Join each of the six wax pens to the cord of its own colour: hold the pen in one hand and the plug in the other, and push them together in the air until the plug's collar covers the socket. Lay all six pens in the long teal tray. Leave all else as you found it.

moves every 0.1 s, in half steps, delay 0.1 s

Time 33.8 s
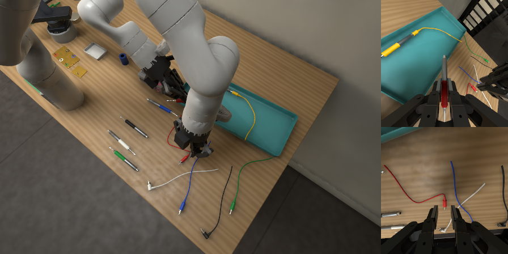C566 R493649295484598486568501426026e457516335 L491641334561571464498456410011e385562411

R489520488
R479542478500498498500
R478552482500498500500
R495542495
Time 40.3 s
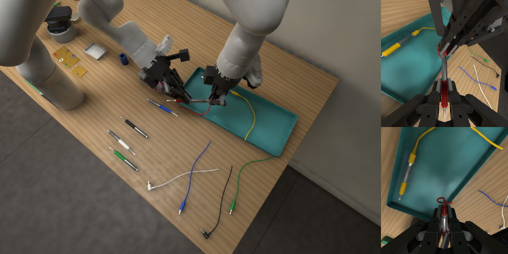C566 R511641332480598501498500400010e465524361 L491641334561571464499456410011e384563410

hold
hold
hold
hold
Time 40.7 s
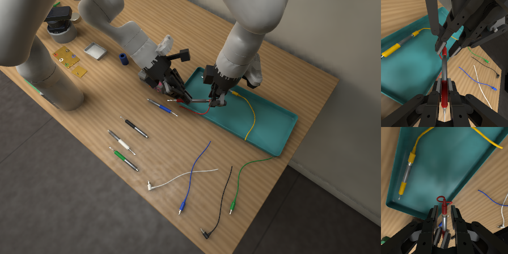C566 R511641332480598500498500400026e464524361 L491641334561571464498456410011e384563411

R506490489500498500500
R514468472500494500500
R509462457502480498500e487480462 L511502512504506499500
R491484451503458493500e471460441 L534508531514516499500e555464525
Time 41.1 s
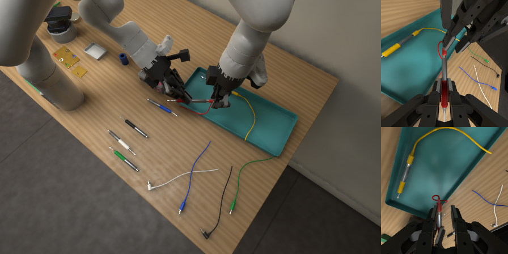C566 R513636328480598499502500400026e465524359 L491642334561571464498457410011e384563410

R473504463502446491500e460452447 L552512550522526499500e589448542
R463508490502444491500e453452473 L555510553526534498500e601448551
R459508511502446491500e452454494 L547508547530540495500e596458553
R458510515503446493500e454460496 L549512546531540491500e589474552
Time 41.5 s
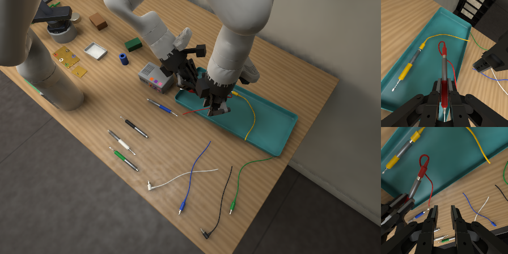C566 R506637323487599495541501409026e457515349 L502644344555576465477474406011e400554418

R463508518503446493500 L552518550528536490500e583486549
R463508518505444493500 L548534549525534490500
R463508518507442494500 L539548538518530490500
R465508518507442494500e462474469 L521554522511516494500
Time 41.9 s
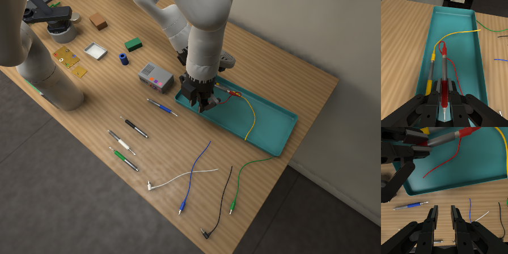C566 R498639326494600494576500435026e447507347 L512650354552579467450496413011e417551428

R465508518507444494500e465478463 L506544509
R467506518507446496500e469482452 L500520498
R469506517507448496500e473488453
R470508515508448498500e479492462
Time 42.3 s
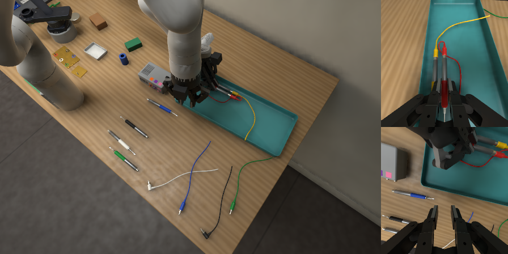C566 R491641331500600498596500474026e440502339 L514657356552579467446500416011e421556428

R469508515508446500500e482494467
R469506515508446500500e484496467
R467508518508446500500
R465510516509444502500
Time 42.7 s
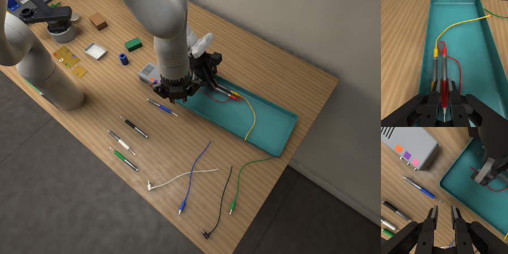C566 R483643334499600504599500515026e436501331 L514657356552579467446500416011e421556428

R463510516509444502500
R459512517509442504500
R459512517507442505500
R454512516508444507500
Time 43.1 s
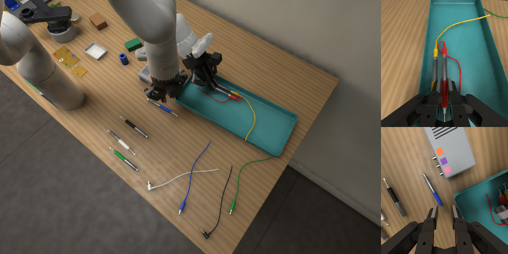C566 R475645338494599509582500557026e434501325 L514657356552579467447500415011e421556428

R452512515508448507500
R455512510505456505500
R463510508503468503500
R474506504500482502500
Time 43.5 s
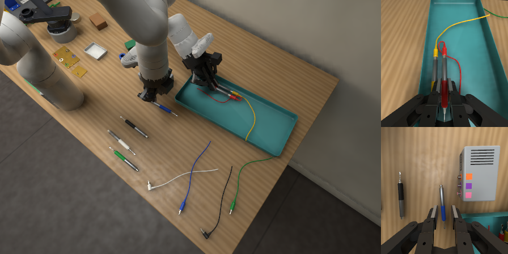C566 R465647341487599509555500583026e435502321 L514657356552579467447500415011e421556428

R488504503500492502500
R498500500
hold
hold
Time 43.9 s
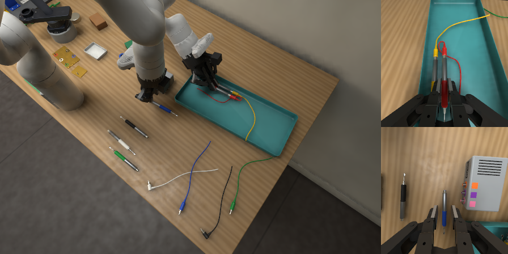C566 R462648341485598509550500586026e435503321 L514657356552579467447500415011e421556428

hold
L500500500500500500510
L500500500500500500506
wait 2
L500502502
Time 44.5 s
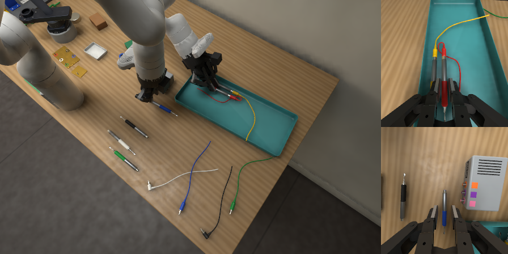C566 R462648341485598509551500586026e435503321 L514657356552579467447500415017e421556428

hold
R502514500e512510489 L498490502
R504540499500502500500 L495470503
R502552500500504500500 L492448502
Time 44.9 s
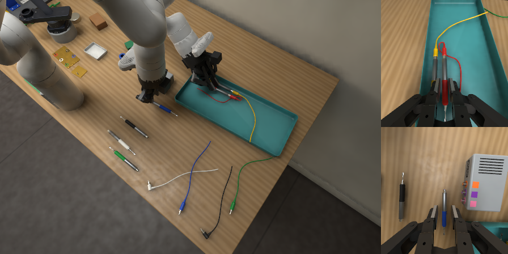C566 R463650341485598509551500586026e436503320 L514656357552579467447500415017e421555428

R500546502 L490434502
R500530502 L493450506
R500514500 L497478503
hold
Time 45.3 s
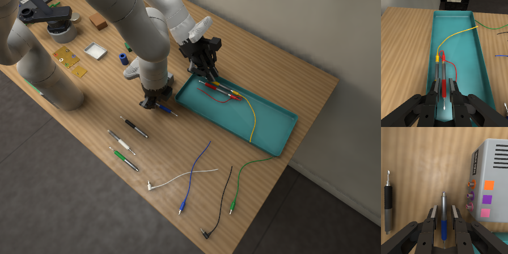C566 R463659341485598509552500585026e445510319 L512644358552579467447500415017e418546431

L500502500
hold
hold
hold
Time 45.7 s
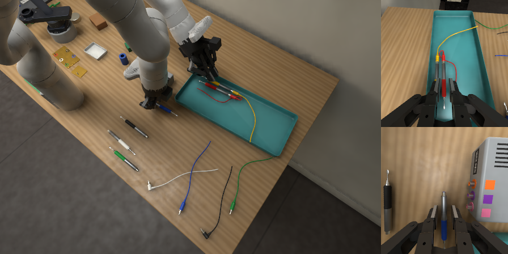C566 R463659341485598509552500585026e445509319 L512644358552579467447500415017e418546431

R500500500500500500474 L500502500500500500517
hold
hold
hold
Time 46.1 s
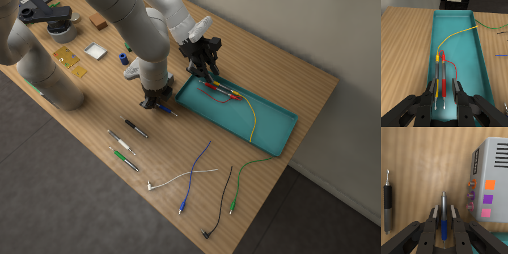C566 R463659341485598509552500585013e445509319 L512645358552579467447500415034e418547431

hold
hold
R500494500500502500500
R504470499498508500500
R512446497497514503500
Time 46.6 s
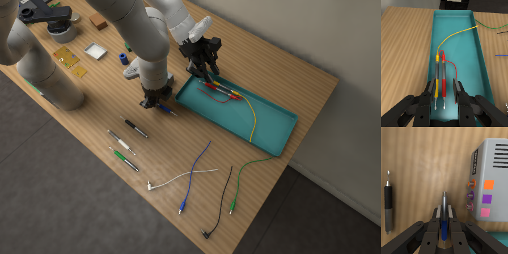C566 R463658341485598509553500585011e444509319 L512645358552579467447500415034e418547431

R527450494493530506500
R541468489492546510500
R546482488490554512500
R545492490490556512500
